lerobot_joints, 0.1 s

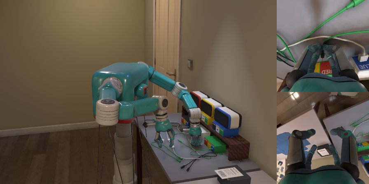R joints 43 84 -45 135 79 -81 10, 348 -332 215, 16 2 -99, 62 78 12, 55, tips 0 -34 123, 34 0 123, 0 34 123, -34 0 123. L joints 59 24 -76 78 60 -76 35, 463 98 14, 7 2 -100, -84 53 -5, 4, tips 0 5 122, 4 0 121, 0 -12 122, -13 0 122. Torso joints 507. Base. Camera 570 -1514 816, -28 92 -27, 96 29 -1
{"right_j1.pos": 43.0, "right_j2.pos": 83.9, "right_j3.pos": -45.2, "right_j4.pos": 135.1, "right_j5.pos": 78.5, "right_j6.pos": -81.1, "right_j7.pos": 10.5, "right_grip.pos": 44, "right_thumb_x.pos": 0.0, "right_thumb_y.pos": -34.1, "right_thumb_z.pos": 123.0, "right_index_x.pos": 34.0, "right_index_y.pos": 0.0, "right_index_z.pos": 122.8, "right_middle_x.pos": 0.0, "right_middle_y.pos": 34.4, "right_middle_z.pos": 123.5, "right_ring_x.pos": -34.1, "right_ring_y.pos": 0.0, "right_ring_z.pos": 122.7, "left_j1.pos": 59.1, "left_j2.pos": 24.4, "left_j3.pos": -75.7, "left_j4.pos": 78.3, "left_j5.pos": 60.3, "left_j6.pos": -75.9, "left_j7.pos": 34.6, "left_grip.pos": 3, "left_thumb_x.pos": 0.0, "left_thumb_y.pos": 5.3, "left_thumb_z.pos": 122.2, "left_index_x.pos": 4.2, "left_index_y.pos": 0.0, "left_index_z.pos": 121.4, "left_middle_x.pos": 0.0, "left_middle_y.pos": -11.7, "left_middle_z.pos": 122.2, "left_ring_x.pos": -12.7, "left_ring_y.pos": 0.0, "left_ring_z.pos": 122.3, "t1.pos": 506.9, "forward.pos": 0.0, "left.pos": 0.0, "turn_left.pos": 0.0}

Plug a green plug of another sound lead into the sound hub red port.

{"right_j1.pos": 43.0, "right_j2.pos": 83.9, "right_j3.pos": -45.2, "right_j4.pos": 135.0, "right_j5.pos": 78.5, "right_j6.pos": -81.1, "right_j7.pos": 10.5, "right_grip.pos": 44, "right_thumb_x.pos": 0.0, "right_thumb_y.pos": -35.0, "right_thumb_z.pos": 122.9, "right_index_x.pos": 33.7, "right_index_y.pos": 0.0, "right_index_z.pos": 122.7, "right_middle_x.pos": 0.0, "right_middle_y.pos": 34.7, "right_middle_z.pos": 123.4, "right_ring_x.pos": -34.4, "right_ring_y.pos": 0.0, "right_ring_z.pos": 122.7, "left_j1.pos": 59.1, "left_j2.pos": 24.4, "left_j3.pos": -75.7, "left_j4.pos": 78.1, "left_j5.pos": 60.3, "left_j6.pos": -75.8, "left_j7.pos": 34.6, "left_grip.pos": 0, "left_thumb_x.pos": 0.0, "left_thumb_y.pos": -3.7, "left_thumb_z.pos": 114.2, "left_index_x.pos": -9.8, "left_index_y.pos": 0.0, "left_index_z.pos": 109.4, "left_middle_x.pos": 0.0, "left_middle_y.pos": 6.3, "left_middle_z.pos": 110.2, "left_ring_x.pos": 6.3, "left_ring_y.pos": 0.0, "left_ring_z.pos": 110.3, "t1.pos": 506.9, "forward.pos": 0.0, "left.pos": 0.0, "turn_left.pos": 0.0}
